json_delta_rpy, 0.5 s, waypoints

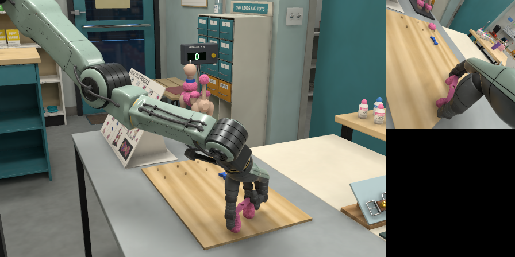R 581 -426 825, 0 0 -100, 78 62 0, 95, tips 20 -1 149, 31 113 150, 8 112 150, -13 49 80. Camera 206 -1209 1327, 29 90 -32, 95 -30 0

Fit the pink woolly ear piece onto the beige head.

{"arm": {"position": {"x": 0.0, "y": -0.1, "z": 0.0}, "grip": 0.76, "thumb": {"thumb_x": 0.0, "thumb_y": 2.7, "thumb_z": -0.1}, "index": {"index_x": -0.5, "index_y": -5.9, "index_z": -0.1}, "middle": {"middle_x": -0.1, "middle_y": -4.3, "middle_z": 0.1}, "ring": {"ring_x": 0.2, "ring_y": -0.5, "ring_z": -0.6}}}
